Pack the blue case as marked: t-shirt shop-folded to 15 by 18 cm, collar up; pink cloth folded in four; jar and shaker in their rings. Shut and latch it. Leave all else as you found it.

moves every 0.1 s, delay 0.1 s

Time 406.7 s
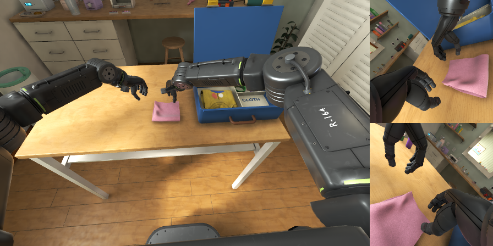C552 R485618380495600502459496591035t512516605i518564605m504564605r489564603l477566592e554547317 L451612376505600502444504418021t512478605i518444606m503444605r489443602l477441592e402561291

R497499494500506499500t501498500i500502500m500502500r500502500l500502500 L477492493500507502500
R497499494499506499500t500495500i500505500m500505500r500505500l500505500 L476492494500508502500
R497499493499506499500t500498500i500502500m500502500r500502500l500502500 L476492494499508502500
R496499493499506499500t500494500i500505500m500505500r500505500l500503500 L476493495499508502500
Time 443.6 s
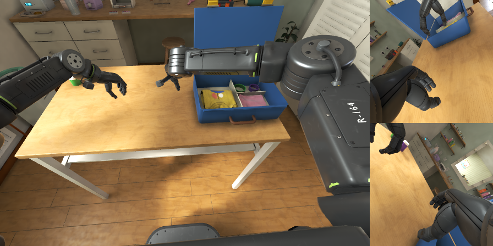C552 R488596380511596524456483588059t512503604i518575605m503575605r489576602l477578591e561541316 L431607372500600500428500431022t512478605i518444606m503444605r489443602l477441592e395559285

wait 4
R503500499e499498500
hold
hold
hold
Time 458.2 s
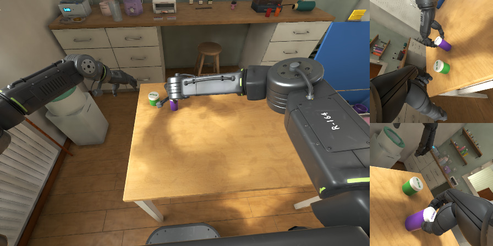C552 R486616377511596525455482588032t513518604i517562605m503564605r489558602l477559591e558552317 L435608378484595526414500448071t512503605i518419606m503419606r489418602l476418589e397560287

R501490499
R502485498e501490501
R502481497e501487500
R503478497t500515497
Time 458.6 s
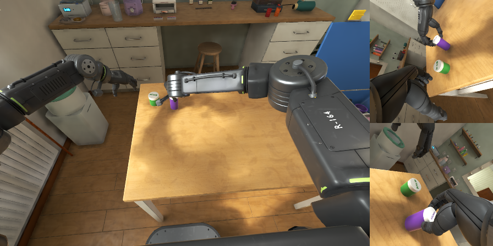C552 R486613377511596525456482588032t513518604i517562605m503563605r489557602l477559591e558551317 L435608378484595526414500448071t512503605i518419606m503419606r489418602l476418589e397560287

R506477496500501500500t500517495i500490498
R509477495t501519495i500489498m500493498
R513479493t501520494 L502499500
R518480492500502500500i499488498 L504499500
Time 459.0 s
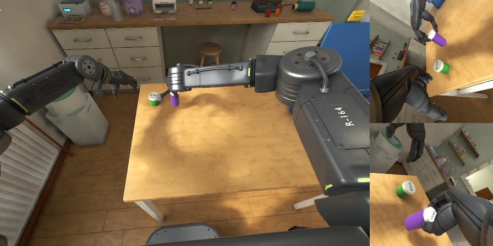C552 R488607376511596525456482588031t512519604i518562605m503564605r489558602l477559591e561546316 L435608378484595526414500448071t512503605i518419606m503419606r489418602l476418589e397560287

R521481491 L507499501501501501500
R524481490500502500500 L509499501
R526482489499502500500e524486493 L512499502502502501500
R527483488499502500500 L514499503502502501500
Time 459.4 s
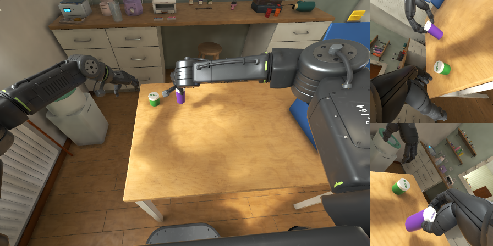C552 R495600373511596525458482589031t513519604i517562606m503564605r489558602l477559591e568543315 L437608379484595527414500449071t512503605i518419606m503419606r489418602l476418589e398561288

R527485487 L516499504502502501500
R527486487500502500500 L516499504502502501500
R525487487 L517500504502502501500
R524487488500502500500 L516501504502502501500
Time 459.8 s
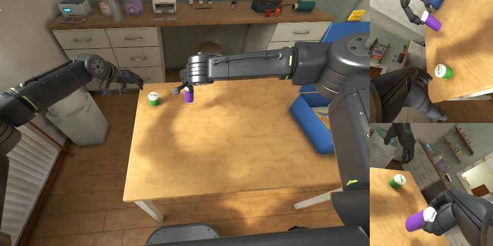C552 R504595370512596524460482590031t513519604i517562606m503564605r489558602l477559591e576538312 L442608381484594530413500451071t512503605i518419606m503419606r489418602l476418589e400561290

R523487488 L516501503502502501500
R523488487 L516501503502502501500
R523489486500502500500e519492489 L516501503502502501500
R524489486 L516501503502502501500e511498508
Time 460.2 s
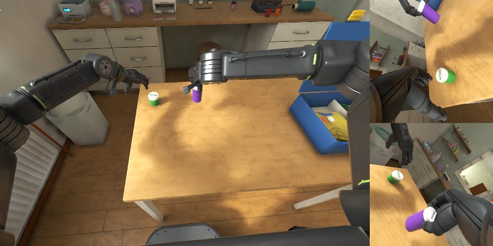C552 R511591366512596524461482590031t513519604i517562606m503564605r489558602l477559591e584536309 L447609383483593532412500453071t512503605i518419606m503419606r489418602l476418589e403561292

R524490485499502499500 L516501502502502501500
R524491485499502499500 L515501502502502501500
R523492485 L515502502
R522492486500502500500 L515504502502501501500
